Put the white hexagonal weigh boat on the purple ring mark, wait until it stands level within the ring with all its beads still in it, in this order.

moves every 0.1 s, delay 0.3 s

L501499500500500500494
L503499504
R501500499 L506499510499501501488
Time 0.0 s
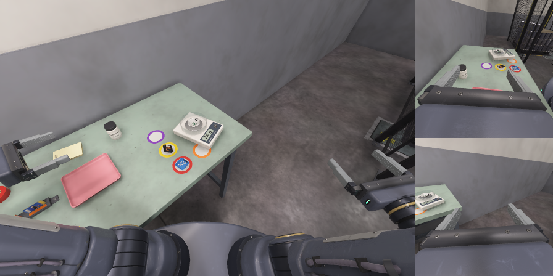C551 R599594309488515598598484514110e551530245 L390599321566523572573504432110e410540253

L511499520498501502500
L518499529497501503495
L525499535496502505500
L531499537495503506494
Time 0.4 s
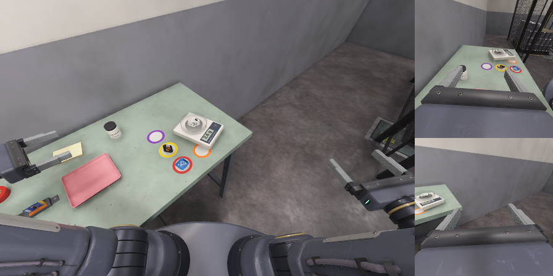C551 R599594309488515598598484514110e551530245 L392599324566524571573503431098e411540253

L535499536494503506500
L538499534494503507494
L540500531493504508500
L542501529493504508494
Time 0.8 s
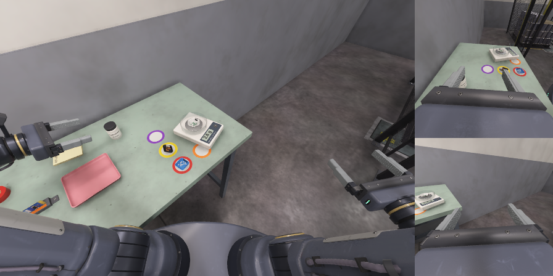C551 R599594309488515598598484514110e551530245 L403598339567533567570504428087e413539255

L542502526493503508500
L545502524492504509495
L546503521492504509500
L547504521492504509494
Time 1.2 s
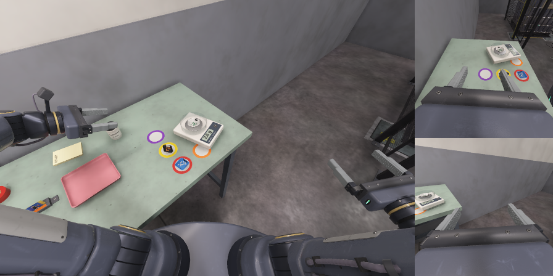C551 R599594309488515598598484514110e551530245 L420599352566547559565504424075e416537256

L547505519493504508500
L547506517493504508500
L547507515493504508500e487511525
L547508514494503507500
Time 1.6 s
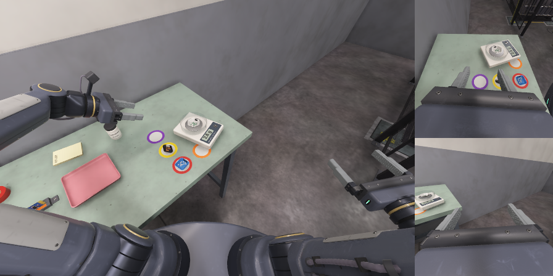C551 R599594309488515598598484514110e551530245 L439600362562561549560503420064e414538259

L548511513494503506500
L547513512495503506500
L546517511496502505500
L541520510497501504500
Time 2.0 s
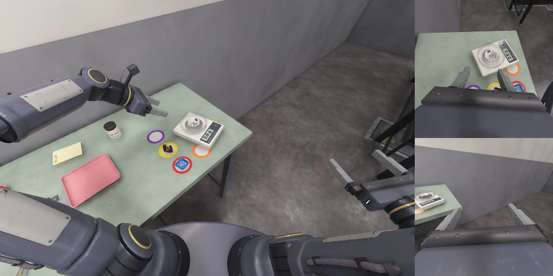C551 R599594309488515598598484514110e551530245 L459604369558572539555502417064e409543270

L532523507498501502500
L522522505
L510515502
L504506500
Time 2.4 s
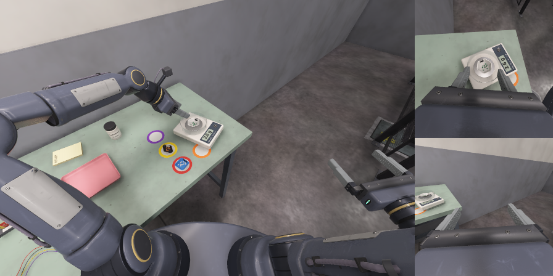C551 R598594309488515598598484514110e551530245 L478612374554578533552500415064e412546285

hold
hold
hold
hold
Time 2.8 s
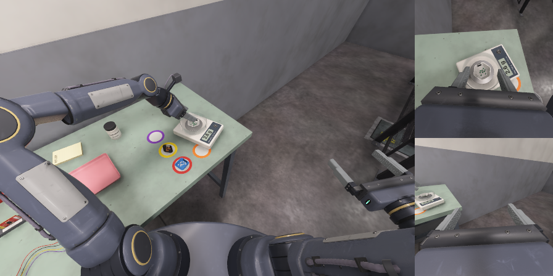C551 R598594309488515598598484514110e551530245 L482617375554578533552500415064e413548291

hold
L499499498
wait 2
L500500499
L502506501
L505513503
L507523506e500510517
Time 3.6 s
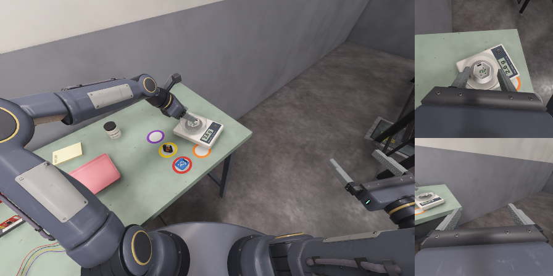C551 R598594309488515598598484514110e551530245 L482617375554578533552500415064e413548291

L508529506e500513520
L506524504e501510515
L503515501500499501497e501506509
L501507500e500503504
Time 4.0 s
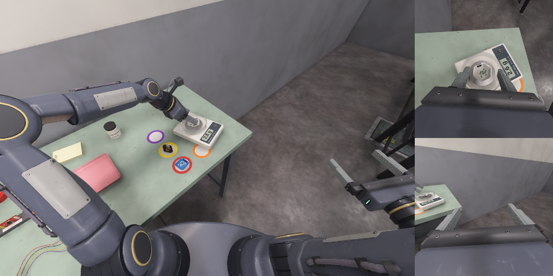C551 R598594309488515598598484514110e551530245 L484623376554578533552500415064e413551295

L500503499500500500500e500502502
L500501499500500500496
L500500500500500500500
L500499499500500500497
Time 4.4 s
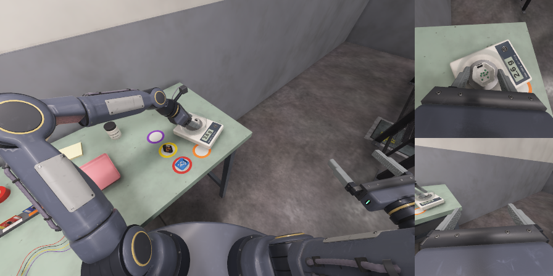C551 R598594309488515598598484514110e551530245 L486631378553578533553500415064e414554299

hold
L500499499500500500497
hold
L500499499500500500497
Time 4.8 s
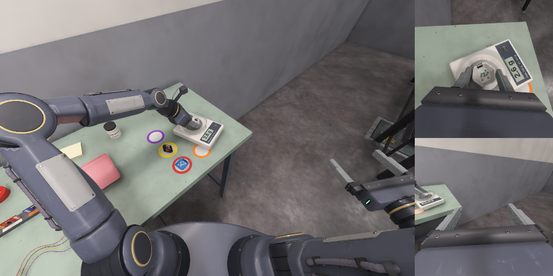C551 R598594309488515598598484514110e551530244 L486631378553578533553500415057e414554299

hold
hold
L500495499
L500490500
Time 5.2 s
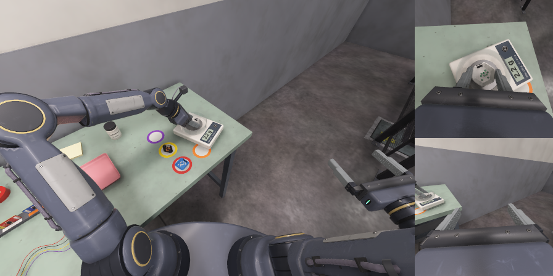C551 R598594309488515598598484514110e551530244 L486631378553578533553500415052e414554299

L500483499
L500480499
L500480499
L500485499
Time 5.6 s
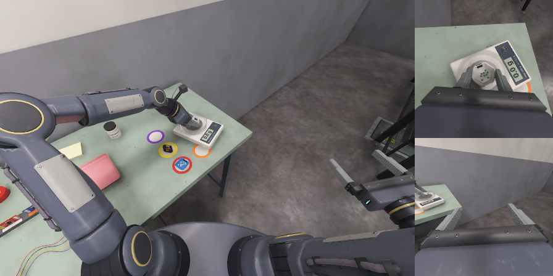C551 R598594309488515598598484514110e551530244 L486629378553578533553500415052e414553299

L500491499
hold
hold
L500499499
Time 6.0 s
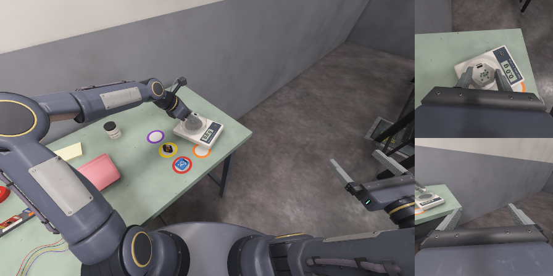C551 R598594309488515598598484514110e551530245 L486622378553578533553500415052e415551296

L499499499
L494499498
L487498496501498500500
L477498493501496500500
L467498491500494500500
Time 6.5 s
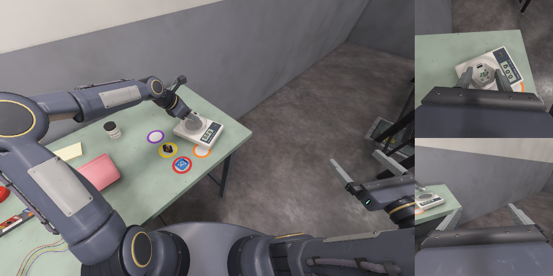C551 R598594309488515598598484514110e551530244 L485621378553578533553500415052e415551296

L459500490500492500500
L453502489500489500500e488492471
L451505488500488500500
L452509488500488500500
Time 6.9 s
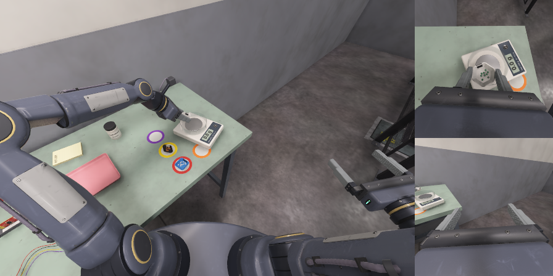C551 R598594309488515598598484514110e551530244 L474620375551578537558500419052e412548289

L455516489500488500500
L458522490500489500500
L469529492500492500500
L480532495500495500500
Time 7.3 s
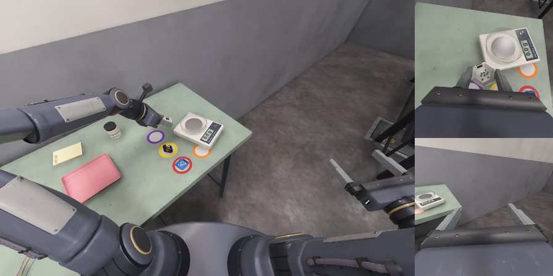C551 R598595309488515598598484514110e551530245 L454624371544578545571500430052e408545277

L490529497
L496522498
L499514498
L500508499
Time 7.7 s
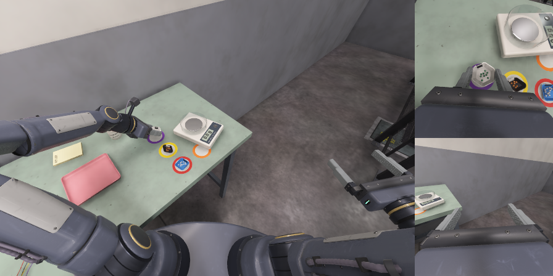C551 R598594309488515598598484514110e551530245 L442636368539577550578500438052e405547275

hold
hold
L500499499
hold
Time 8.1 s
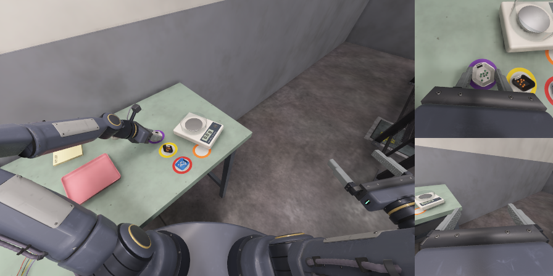C551 R598594309488515598598484514110e551530245 L442642368539577549578500438052e402550278

hold
L500497500
L500496501
L500499501
L500502500
hold
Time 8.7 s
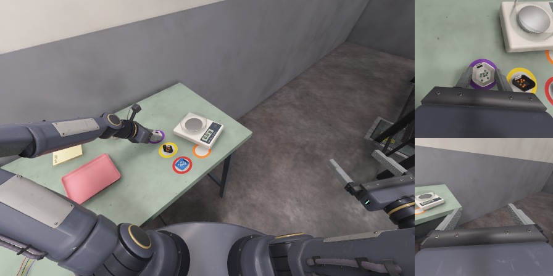C551 R599594309488515598598484514110e551530245 L442641368539577549578500438052e402550278

L501500499
hold
hold
hold
hold
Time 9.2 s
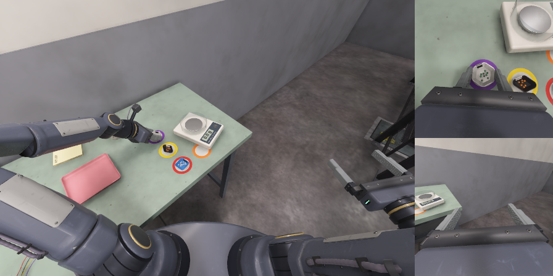C551 R599594309488515598598484514110e551530245 L442642368539577550578500438052e402550279

hold
hold
hold
L501500500500500501512
hold
L500500499
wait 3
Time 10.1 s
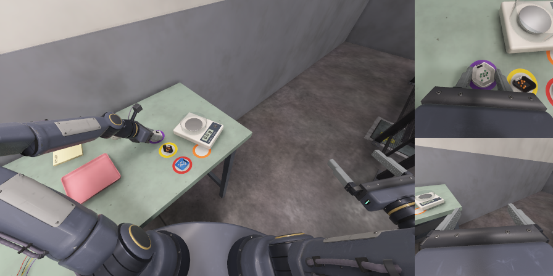C551 R598594309488515598598484514110e551530245 L442642369539578549578501438052e403550279

L500495499
L500488499e501497493
L498477497
L496466493
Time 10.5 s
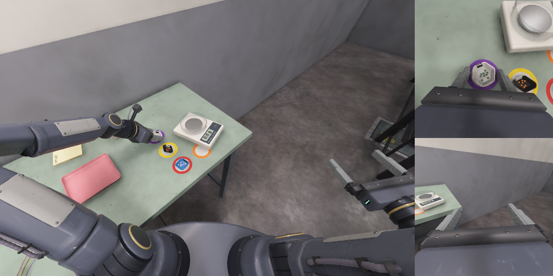C551 R599594309488515598598484514110e551530245 L442642368539578549578501438064e403550279

L493456490
L491453488500500499500
L491457487
L492466489
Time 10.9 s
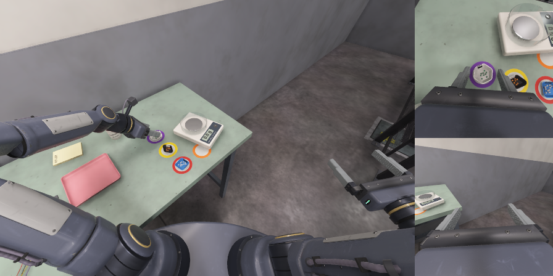C551 R599594309488515598598484514110e551530245 L441631367539578549578501438064e405546273

L494477492
L498490496
L500497499
hold
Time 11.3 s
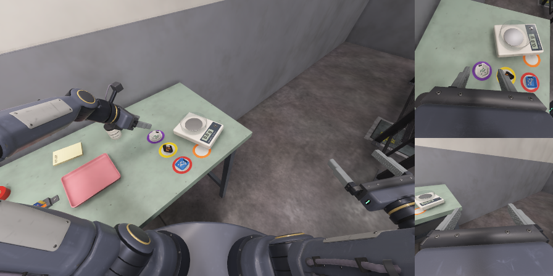C551 R598594309488515598598484514110e551530245 L437615362539578549578500438064e414539262

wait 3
L499500500
hold
L499500499
hold
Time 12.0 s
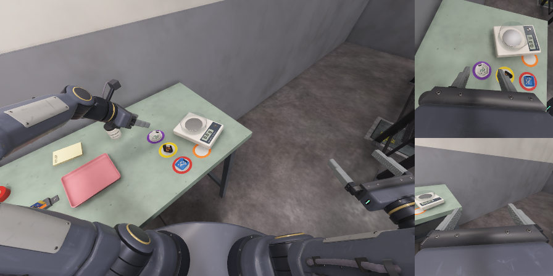C551 R598594309488515598598484514110e551530245 L437613361539578549578500438064e415538260

hold
hold
hold
hold
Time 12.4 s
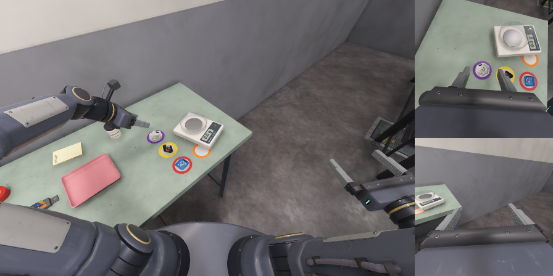C551 R599594309488515598598484514110e551530245 L436613362539578549578500438064e415538260

hold
hold
hold
hold
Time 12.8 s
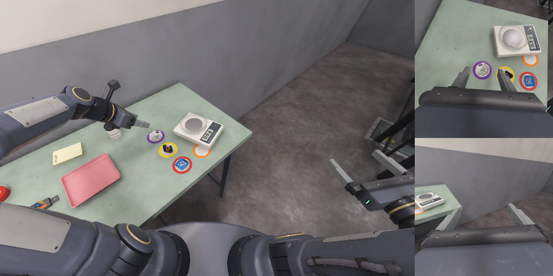C551 R599594309488515598598484514110e551530245 L436613361539578549578500438064e415538260

hold
hold
hold
hold
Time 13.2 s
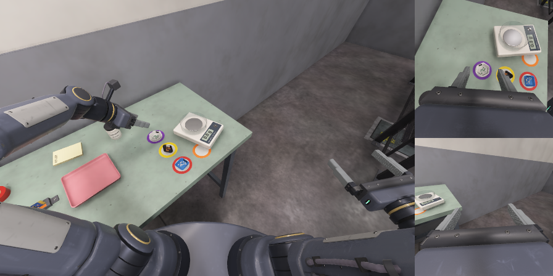C551 R599594309488515598598484514110e551530245 L436613361539578549578500438064e415538260

hold
hold
hold
hold
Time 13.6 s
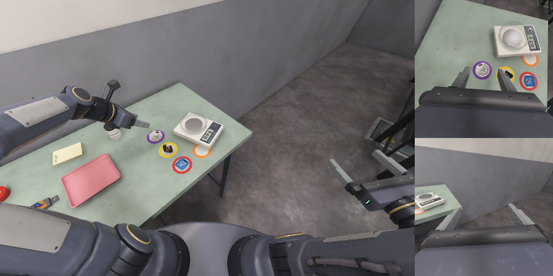C551 R599594309488515598598484514110e551530245 L436613361539578549578500438064e415538260

hold
hold
hold
hold
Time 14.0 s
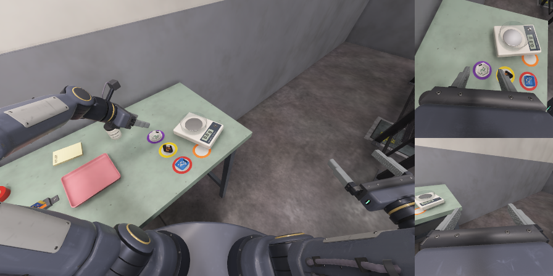C551 R599594309488515598598484514110e551530245 L436613361539578549578500438064e415538260

hold
hold
hold
hold
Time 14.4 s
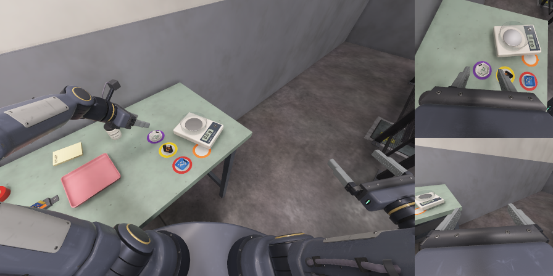C551 R599594309488515598598484514110e551530245 L436613361539578549578500438064e415538260

hold
hold
hold
hold
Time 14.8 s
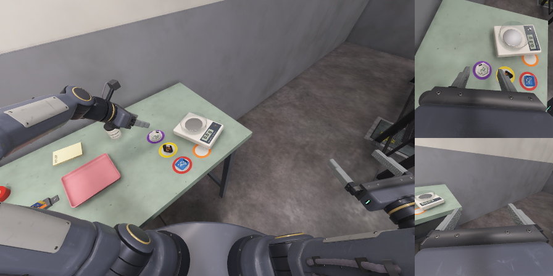C551 R599594309488515598598484514110e551530245 L436613361539578549578500438064e415538260

done
